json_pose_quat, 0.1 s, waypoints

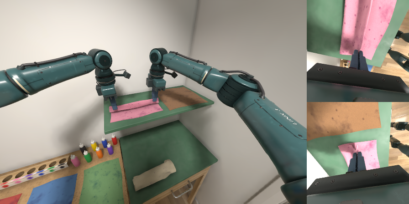R 583 -122 1205, 9 7 -99, -98 -17 -10, 2. L 546 74 1205, 10 -4 -99, -98 -17 -9, 2. Base. Head -12 30. Camera 118 -19 1460, 85 -18 -50, -21 -98 0
{"right": {"position": [0.583, -0.122, 1.205], "rotation": [0.056, -0.766, 0.641, -0.014], "gripper": 0.002}, "left": {"position": [0.546, 0.074, 1.205], "rotation": [0.018, -0.762, 0.645, -0.050], "gripper": 0.002}, "base": [0.000, 0.000, 0.000], "head": [-0.209, 0.525]}

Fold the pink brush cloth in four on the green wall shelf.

{"right": {"position": [0.576, -0.123, 1.188], "rotation": [0.032, -0.766, 0.642, 0.003], "gripper": 0.003}, "left": {"position": [0.540, 0.072, 1.188], "rotation": [-0.002, -0.763, 0.645, -0.031], "gripper": 0.003}, "head": [-0.209, 0.526]}
